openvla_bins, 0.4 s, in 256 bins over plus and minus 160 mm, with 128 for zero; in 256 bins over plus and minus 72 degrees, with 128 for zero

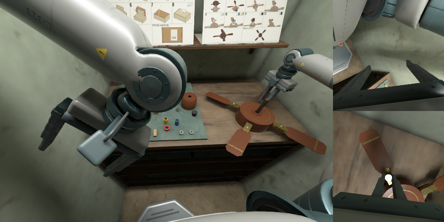R 578 -59 720, 1 68 73, 21 72 -67, 24. L -190 105 270, -70 57 43, -71 -58 -39, 128. Base. Camera 558, 0 -68 -73

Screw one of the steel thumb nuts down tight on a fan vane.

128 128 128 128 182 185 0 128 128 128 128 128 128 255 128 128 128
